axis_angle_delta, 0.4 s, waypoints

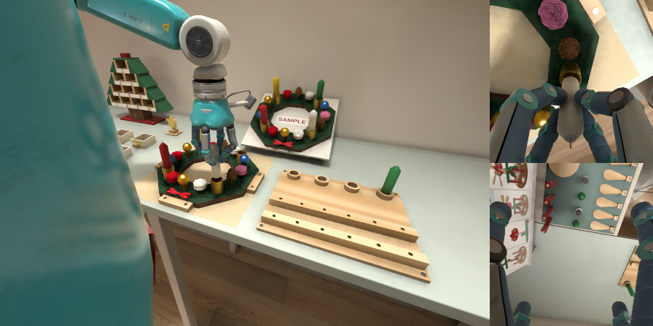R 521 -255 407, 0 0 -100, 0 100 0, 126, tips 0 -73 123, 72 0 123, 0 72 123, -72 0 123. L 286 435 96, -1 0 -100, 68 -73 -1, 14, tips 0 13 122, 14 0 123, 0 -14 123, -13 0 123. Base. Head 57 31. Camera 126 75 315, 47 72 -51, 83 -55 0

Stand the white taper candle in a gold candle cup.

right position: 0.0 0.0 0.0; thumb: 0.0 0.0 0.0; index: 0.0 0.0 0.0; middle: 0.0 0.0 0.0
left position: 0.0 0.1 -1.4; rotation: 0.58 -0.81 -0.07 0.1; gripper: 0.0; thumb: 0.0 -1.1 -0.6; index: -1.7 0.0 -0.9; middle: 0.0 1.7 -0.9; ring: 1.8 0.0 -1.1
base: 0.0 0.0 0.0
